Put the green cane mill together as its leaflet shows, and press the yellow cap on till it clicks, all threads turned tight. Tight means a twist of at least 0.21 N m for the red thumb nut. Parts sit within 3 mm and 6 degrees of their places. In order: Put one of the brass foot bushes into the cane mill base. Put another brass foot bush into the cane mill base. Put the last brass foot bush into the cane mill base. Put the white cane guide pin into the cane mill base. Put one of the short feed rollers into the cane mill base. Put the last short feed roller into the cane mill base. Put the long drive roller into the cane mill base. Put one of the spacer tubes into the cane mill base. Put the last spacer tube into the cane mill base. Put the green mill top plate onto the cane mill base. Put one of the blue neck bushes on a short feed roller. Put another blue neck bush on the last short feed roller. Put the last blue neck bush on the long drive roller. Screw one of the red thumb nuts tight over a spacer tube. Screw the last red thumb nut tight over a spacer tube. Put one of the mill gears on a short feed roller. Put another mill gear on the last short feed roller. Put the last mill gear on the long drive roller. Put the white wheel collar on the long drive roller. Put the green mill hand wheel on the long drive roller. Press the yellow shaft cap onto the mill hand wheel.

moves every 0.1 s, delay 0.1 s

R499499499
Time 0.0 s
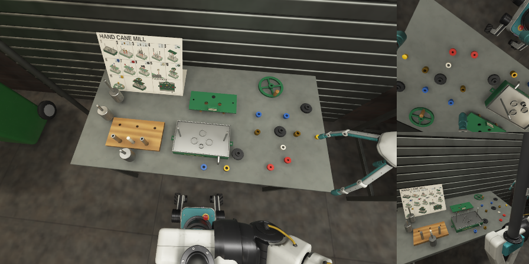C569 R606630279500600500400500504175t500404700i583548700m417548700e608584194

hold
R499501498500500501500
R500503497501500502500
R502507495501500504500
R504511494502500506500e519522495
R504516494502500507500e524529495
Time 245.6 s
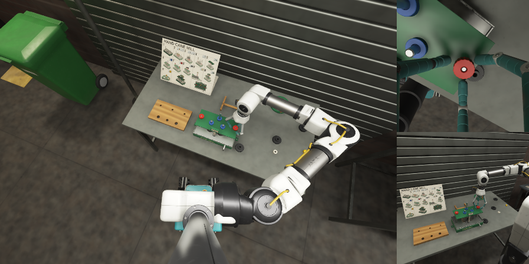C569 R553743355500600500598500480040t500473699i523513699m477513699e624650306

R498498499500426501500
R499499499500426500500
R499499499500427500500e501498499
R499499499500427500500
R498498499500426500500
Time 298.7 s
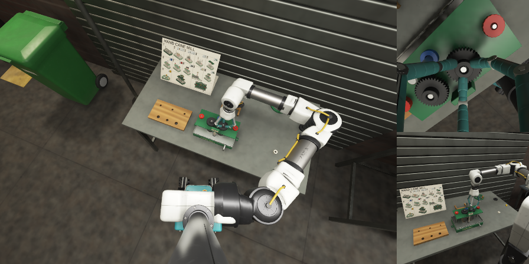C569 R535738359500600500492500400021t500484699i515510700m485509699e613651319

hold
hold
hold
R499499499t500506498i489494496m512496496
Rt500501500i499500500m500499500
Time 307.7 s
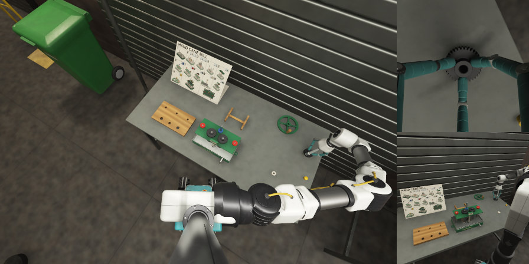C569 R679780326500600500492500400024t500481699i516510700m484509700e640659260

Rt500499501i499499500m502500500
Rt500505498i491495497m509495497
Rt500509496i484491494m516491494
Rt500511496i484491494
hold
Rt500509497
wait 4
R499497499
hold
Rm516493494
hold
hold
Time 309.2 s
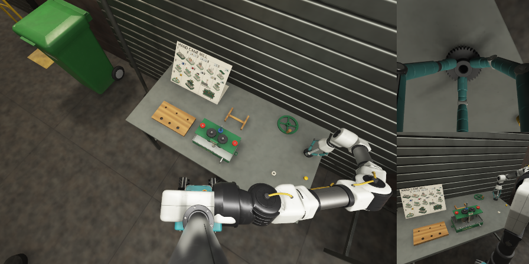C569 R680780326500600500492500400021t500483699i515509699m485508699e640659260

R498488499
R497477499
R492461500
R485450500i484490494m516493494
R475444503t500511496i482489493m518492493
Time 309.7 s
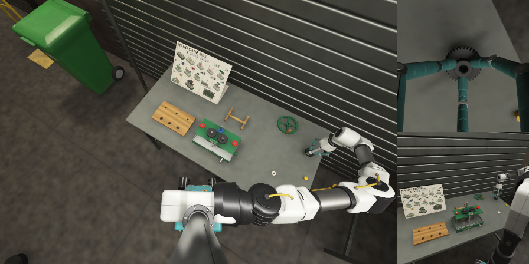C569 R679775326500600500492500400021t500483699i516509699m486508699e640657257

R466443504t500513496i480488492m520491492
R456447506i478488491m521490491
R450452507t500513496m521490492
R444458509
R440463509
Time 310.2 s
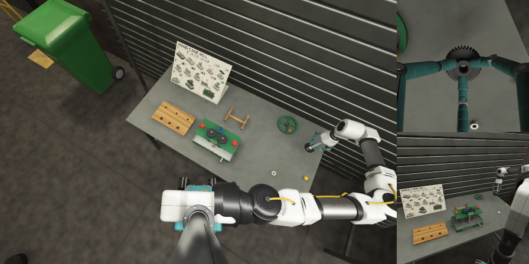C569 R666754329501600500492500400021t500483698i516508699m486508699e640651246

R437467510
R436470509
R435473510
R434476510
R433479510
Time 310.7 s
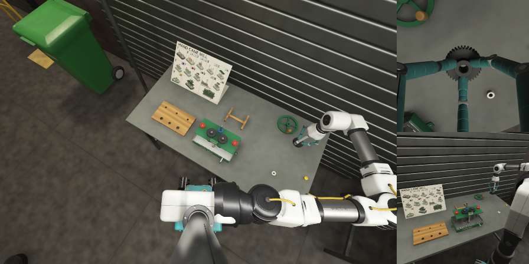C569 R641741333501600500492500400020t500483698i516508699m486508699e641650245

R433480510
R433481510
R433481510
R433481510
R433481510
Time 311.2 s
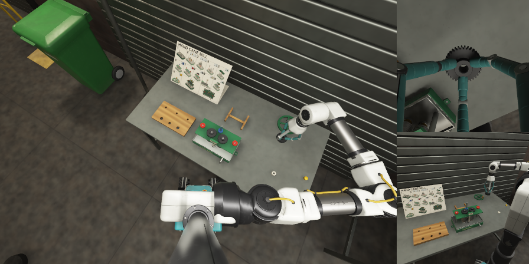C569 R614733338501600500492500400020t500483698i516508699m487508699e641651254

R432481510
R432481510i477489491m520490492
R433481510
R433481510
R433481510
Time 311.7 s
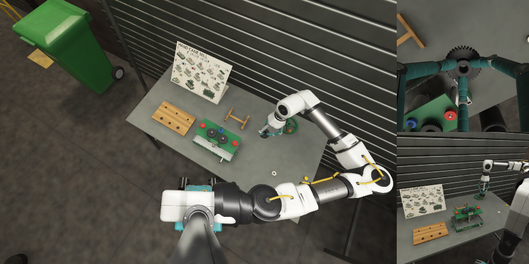C569 R588726343501600500492500400020t500483698i516509699m486508699e639654271

R432481510e482487553
R432482510e479482553
R433481510
R433481509
R434482509
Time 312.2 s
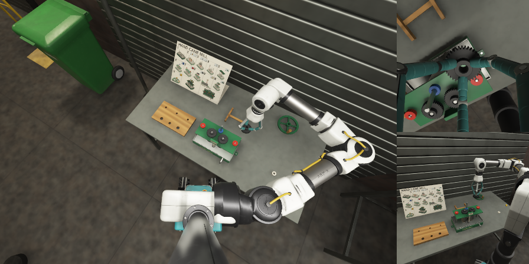C569 R561719348500600500492500400020t500483698i516509699m486508699e631651295

R436485509
R440489509
R452497507
R465505504501500501500
R481507501
